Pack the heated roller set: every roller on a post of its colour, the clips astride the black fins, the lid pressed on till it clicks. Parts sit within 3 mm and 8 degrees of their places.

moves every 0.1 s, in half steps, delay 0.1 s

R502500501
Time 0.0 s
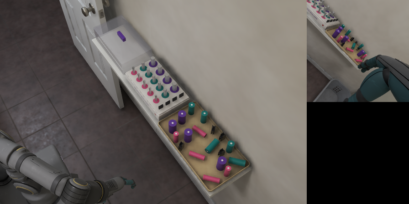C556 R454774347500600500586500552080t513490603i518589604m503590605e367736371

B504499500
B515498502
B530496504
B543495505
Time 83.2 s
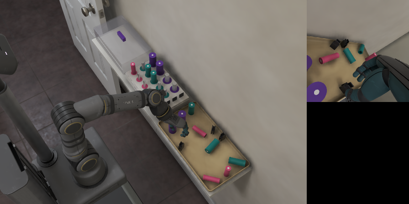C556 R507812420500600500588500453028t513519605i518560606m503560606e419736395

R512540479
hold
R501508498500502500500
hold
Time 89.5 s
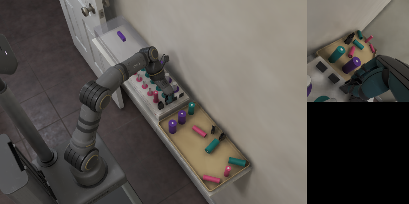C556 R498813463504600501554499416009t512527604i518549606m503549605e436746421

hold
hold
R501508498t502518494i499487495m501494497
R501516498t503526489i499481492m501491496
R501526498t504529487i498480490m501490495
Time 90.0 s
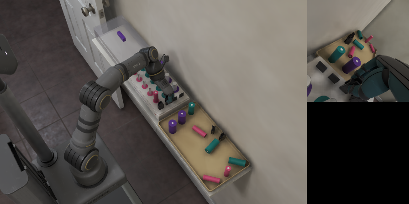C556 R498813463504600501554499416009t513527604i518548606m503549605e436746421

R501536498499502502500i500480490
R500540500
R500542500m500491496
R500540500497502501500
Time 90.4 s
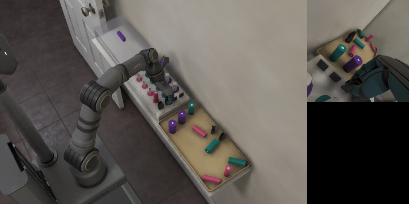C556 R498816463504600501553499415008t513528604i517548605m504548604e436746422

R501534498
R501528498
hold
hold
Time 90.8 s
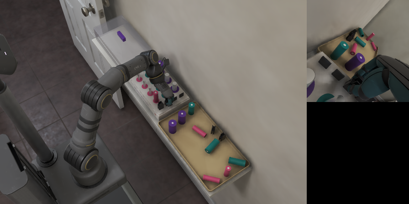C556 R498818463504600500553498415007t513527604i516548605m503548604e437747423

hold
R500510500500500500500t501516494i500490496m500495498
R500500500t500501500i500500501m500499500
R500498500t500499500i500501500m500501500
R499492502500498500500t500499500i500501500m500502500
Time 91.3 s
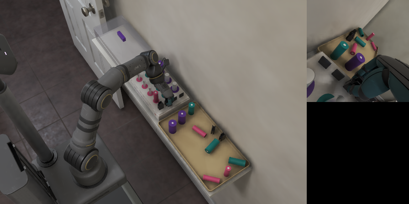C556 R498818463504600500552498415008t513527604i516548605m503548604e437747423

R499470502t500499500i500502499m500502500
R503446499t500498500m500503500
R511426490500494500500t500493500i500509499m500509500
R523424473499490502500t500488500i501517499m500514500
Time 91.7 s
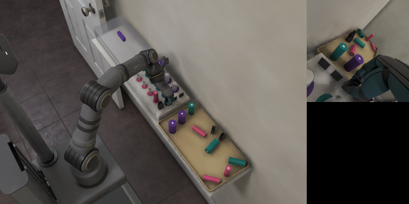C556 R497817463504600500553498415013t513525605i516551605m503551605e436746422

R546450449500480504500t500485500i501518500m500517501
R564484429500472504500t500489500
R570518422500466504500
R564536429498468504500
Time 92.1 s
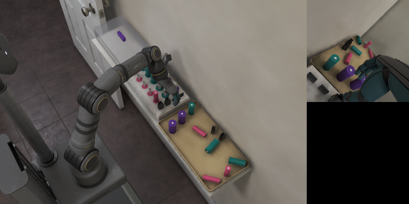C556 R503807457503600501560499420045t513511605i517569605m503568605e434743417

R547544447498472504500
R531542466498480504500
R517532482499486502500
hold
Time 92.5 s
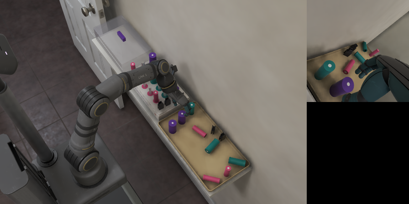C556 R511812448500600500572500430049t513508605i517570605m503570606e435742413

hold
R501502498
hold
hold
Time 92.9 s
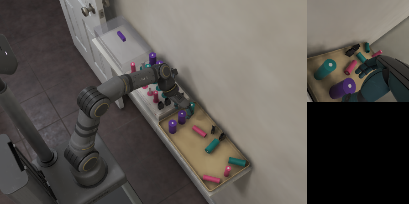C556 R512815447500600500574500433049t513508605i517570605m503570606e435742413

R500516500t500504500i501497501m500497500
R501534498502502501500t500506500i501494501m500495500
R501546498t500506500i501495500m500495500
R503544499t500505500i500495500m500494500
R503532499t500504500i500494500m500494500
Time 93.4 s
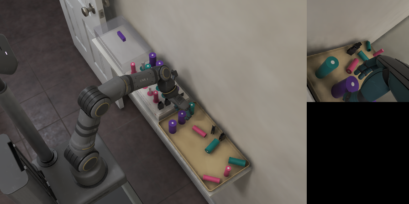C556 R512818447500600500574500432040t513513605i518566606m503566606e436743414

Rt500504500m500494500
Rt500504500i500494500m500494500
Rt500505500i500493500m500494500
Rt500502499i500497499m500499499
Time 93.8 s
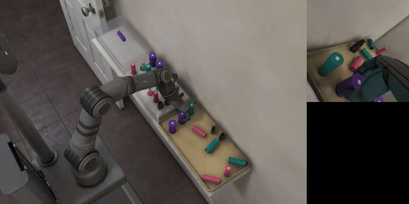C556 R512822447500600501573501432031t513517605i518561606m503560606e437743415

Rt500508498i500495499m501498499
Rt501514497i499493498m501497499
Rt501516497i499492498m500496499
Ri499490498m500495499
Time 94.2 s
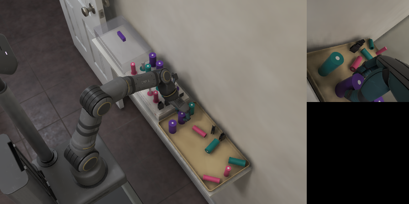C556 R512822447500600501573501432028t513517604i518558606m503558605e437744415

Rm500495498
R501496498i500490497
R501472498498500499500
R499442502498498499500
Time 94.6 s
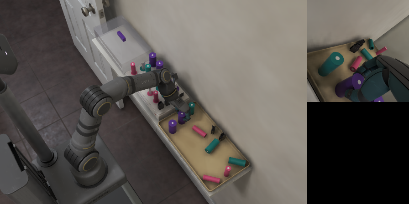C556 R512822447500600501573501432027t513518605i517558606m503558605e437743415

R495412520498490499500
R489398543500480500500
R480404577500470500500
R471420604500466500500
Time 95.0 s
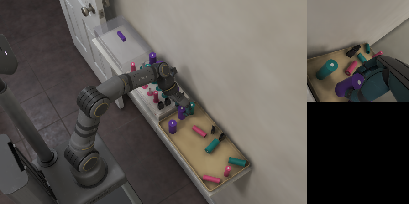C556 R511812449500600500576500435027t513518605i518558605m503557605e435742413

R465440623500462500500
R462454632500460500500
R461464636500460500500
R460474638500460500500
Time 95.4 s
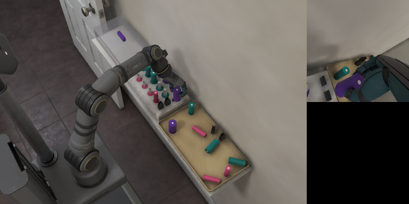C556 R507801466500600500587499451027t513518605i518558605m503557605e434743416

R462484632500462500500
R465492623502464501500
R473504596502472501500
R482514567502480501500
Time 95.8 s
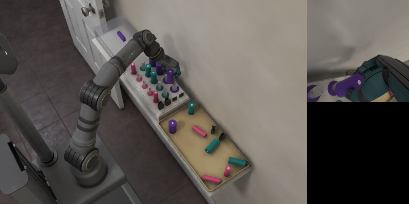C556 R500798487500600499595499469027t513518605i518558605m503557605e435747424

R489516537
R496510518500494500500
hold
hold
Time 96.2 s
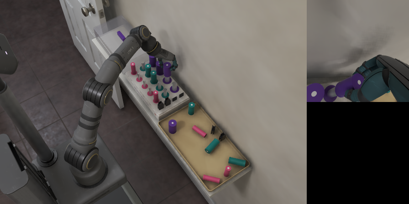C556 R498800495500600500597500478027t513518605i518558605m503557605e436750428

R501500498
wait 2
R501502498502500501500
R499504497
R499508497503500504500
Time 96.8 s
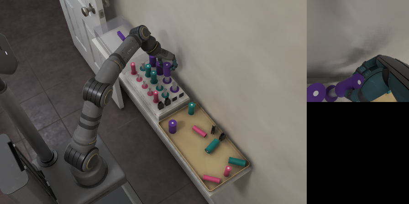C556 R498800495500600500598500478027t513518605i518558605m503557605e436750428

R499510497
R501514498t502515497i499491498
R501514498500500500500
R501516498
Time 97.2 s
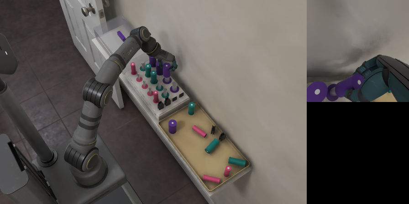C556 R497802495499600501598501478027t513518605i518558605m503557605e436750428

R501514498
R501516498
R503516499
R503516499
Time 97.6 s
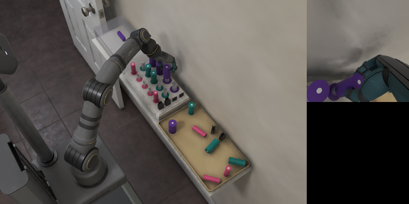C556 R497804495499600500598501478027t513518605i517558605m503558605e436750428

R503514499
R501514498
R501516498
R501516498
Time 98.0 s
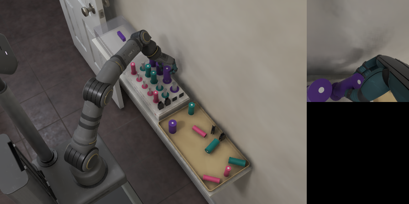C556 R497806495499600500598501478027t513518605i517558605m503558605e436750428

R501516498
R501516498
R501514498
R501514498
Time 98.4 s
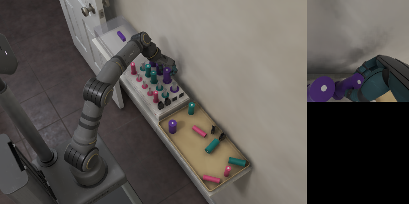C556 R497809495499600500598501478027t513518605i517558605m503558605e437750429

R501514498
R501514498
hold
hold
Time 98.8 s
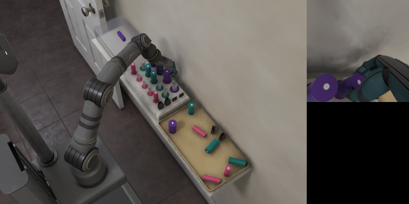C556 R497811495499600500598501478027t514518605i517558605m503558605e437751429

hold
Rt500512497i500492498m500497499
R501498498t500505499i500497499m500499499
R500496500t500499500i500501500m500501500
R500490500t500499500i500501500m500501500
R500466500t500498500i500502500m500502500
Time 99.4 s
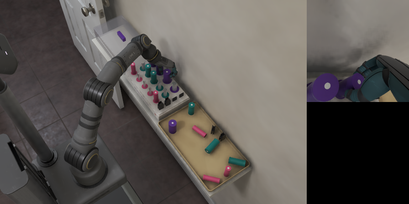C556 R497812495499600500598501478029t513517605i518559605m503558605e437751429

R502438496t500498500i500502500m500502500
R515424478506508496500t500495500i500505500m500506500
R530426454510518493500t500496500i500505500
R551446424517528488500t500498500
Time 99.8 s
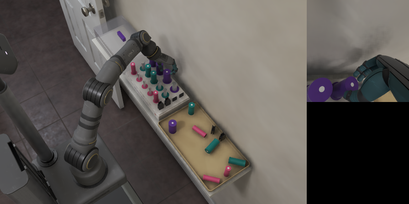C556 R498805495499600501597501478035t513515605i518562605m503561605e436750428

R565470404520536485500
R573490391524540482500
R578502386524542482500t499501500
R578508384524544482500
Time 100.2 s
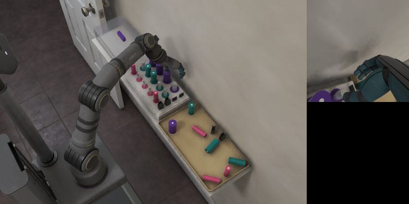C556 R506799483507599510592497462040t513512605i518566605m503565605e434745421

R578512384524544482500
R576514385524544482500
R576518385525544481500
R575520387526544481500
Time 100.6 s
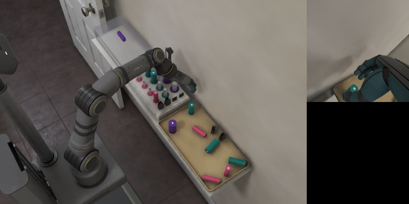C556 R517800468518597519583495444040t512513605i518566605m503565605e433742414

R578522386525544481500
R578526386524542482500
R578528386521538483500
R580536385516528490500
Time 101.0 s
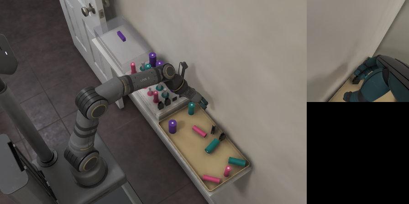C556 R531803449534590526565498424040t512513605i518566605m503565605e435741412

R579542387
R577550392e547516489
R569556404501502498500
R552558427
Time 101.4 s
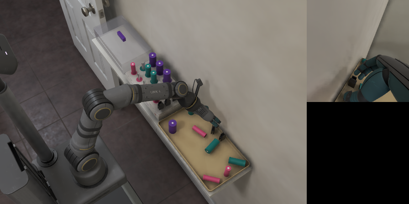C556 R544809432541587528555500417040t512513605i518566605m503565605e440743411

R535554450
R517540473
hold
hold
